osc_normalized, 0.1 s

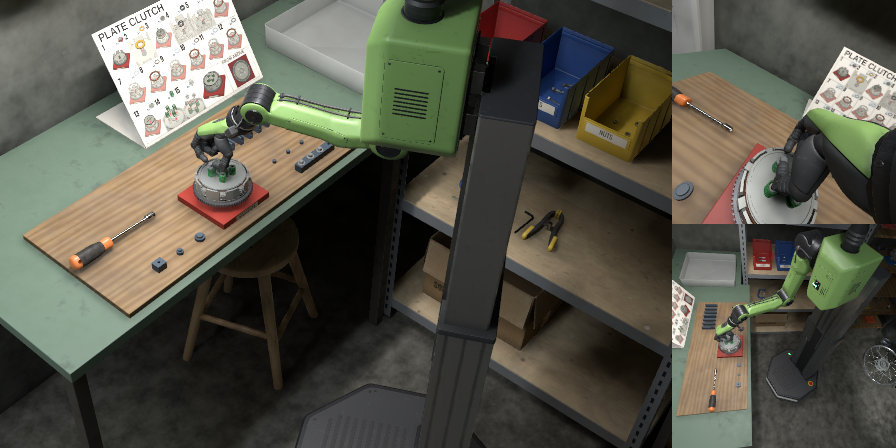R 503 -214 966, 7 16 -98, 91 -41 0, 7, tips 18 31 106, 18 63 108, 6 43 74, -10 40 66. Base. Camera -66 1304 2317, 13 -71 -69, -98 -21 4

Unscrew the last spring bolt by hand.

[0.000, 0.002, -0.004, 0.037, -0.019, -0.050, 0.85, 0.000, 0.000, 0.000, 0.000, 0.000, 0.000, 0.000, 0.000, 0.000, 0.000, 0.000, 0.000, 0.000, 0.000, 0.000]
